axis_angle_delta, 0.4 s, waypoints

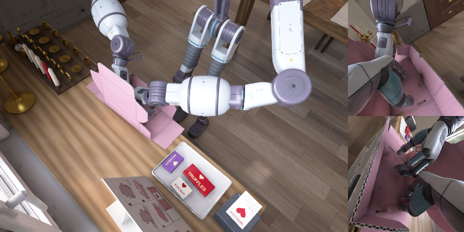R 597 -81 786, 44 -24 -87, 46 89 -1, 0, tips 20 44 153, 30 62 154, 6 66 153. L 537 57 794, -1 0 -100, -6 100 0, 62, tips 21 -17 154, 30 -99 155, 6 -100 155. Camera 956 563 1720, -44 -34 -83, -68 73 6

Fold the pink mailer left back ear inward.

right position: -0.1 -0.4 -1.6; rotation: -0.89 0.43 0.17 1.3; thumb: 0.3 1.5 -0.5; index: 0.0 -0.7 -0.3; middle: 0.0 -0.2 -0.1
left position: 0.3 -0.3 2.0; rotation: 0.09 0.10 0.99 0.2; gripper: 6.7; thumb: 0.0 0.4 0.0; index: 0.0 -0.4 0.0; middle: 0.0 -0.4 0.0
